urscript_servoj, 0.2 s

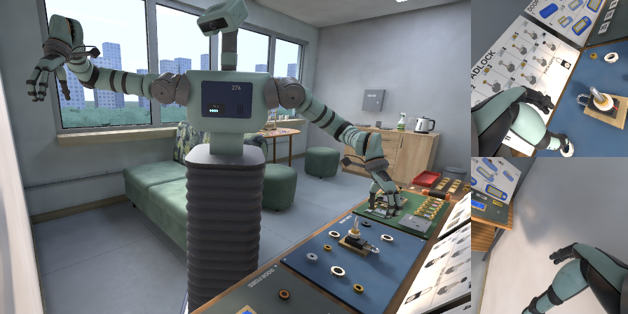R joints -22 93 47 118 117 -91 53, 357 -431 399, 0 0 -100, 100 0 0, 81, tips 13 -10 103, 18 89 104, 3 90 105. L joints -22 57 12 119 59 -72 55, 330 477 109, 0 -1 -100, -95 -32 0, 46, tips 13 -10 105, 20 -69 106, 5 -69 105. Torso joints 364. Base. Camera 989 58 421, -97 -2 -25, -3 100 4
servoj([-0.3789, 1.6273, 0.8248, 2.0654, 2.0426, -1.5868, 0.9293]) # right
rq_move(0) # right
set_thumb([0.013, -0.010, 0.103]) # right
set_index([0.018, 0.089, 0.104]) # right
set_middle([0.003, 0.090, 0.105]) # right
servoj([-0.3810, 0.9976, 0.2064, 2.0761, 1.0214, -1.2562, 0.9605]) # left
rq_move(110) # left
set_thumb([0.013, -0.010, 0.105]) # left
set_index([0.020, -0.069, 0.106]) # left
set_middle([0.005, -0.069, 0.105]) # left
set_torso([0.364])
set_base([0.000, 0.000, 0.0000])

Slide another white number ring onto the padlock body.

servoj([-0.3785, 1.6280, 0.8253, 2.0640, 2.0435, -1.5875, 0.9288]) # right
servoj([-0.3598, 0.8695, 0.1893, 1.9932, 0.8308, -1.3232, 1.1477]) # left
rq_move(109) # left
set_base([0.000, 0.000, -0.0002])
